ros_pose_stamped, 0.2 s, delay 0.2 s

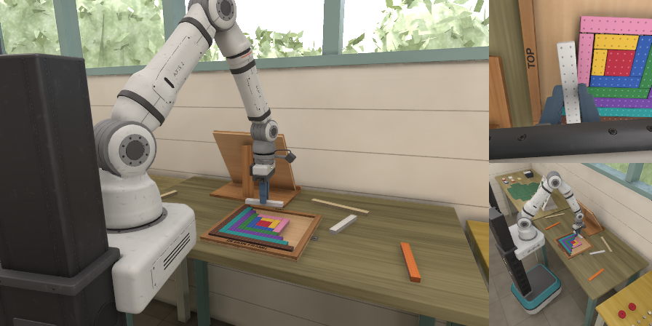R 452 -238 74, 0 1 -100, -100 9 0, 19. Base. Camera -539 -412 440, 94 23 -24, 23 -97 -2
pose: {position: {x: 0.4524, y: -0.2377, z: 0.0740}, orientation: {x: -0.675, y: 0.738, z: 0.003, w: 0.001}}
gripper: {position: 0.0195}
base: {forward: 0.0000, left: 0.0000, turn_left: 0.000}

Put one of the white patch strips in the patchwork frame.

pose: {position: {x: 0.4503, y: -0.2738, z: 0.0611}, orientation: {x: -0.633, y: 0.775, z: -0.002, w: 0.000}}
gripper: {position: 0.0005}
base: {forward: 0.0001, left: 0.0000, turn_left: 0.000}
